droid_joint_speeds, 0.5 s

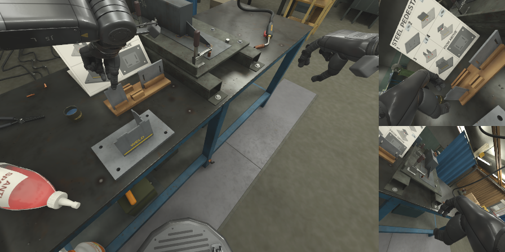R joints 46 85 -10 120 70 -64 17, 502 -408 194, 32 -13 -94, 93 24 28, 36, tips 15 21 124, 24 72 125, 6 72 125, -10 40 66, -21 39 59. L joints 127 22 -111 89 -104 95 -92, 589 154 137, -13 22 -97, -86 -52 0, 36, tips 15 -21 124, 24 -72 125, 7 -72 126, -10 -40 66, -21 -39 59. Torso joints 137. Base. Head -8 42. Camera 178 -22 453, 56 -10 -82, -14 -99 2

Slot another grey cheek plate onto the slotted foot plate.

[0.00, 0.00, 0.00, 0.00, 0.00, 0.00, 0.00, 0.62, 0.000, 0.000, 0.000, 0.000, 0.000, 0.000, 0.000, 0.000, 0.000, 0.000, 0.000, 0.000, 0.000, 0.000, 0.000, -0.02, -0.05, -0.01, -0.12, 0.03, 0.06, 0.05, 0.64, 0.000, 0.000, 0.000, 0.000, 0.000, 0.000, 0.000, 0.002, 0.000, 0.000, 0.000, 0.000, 0.000, 0.000, 0.000, 0.000, 0.000, 0.000, 0.000, 0.00, 0.00]
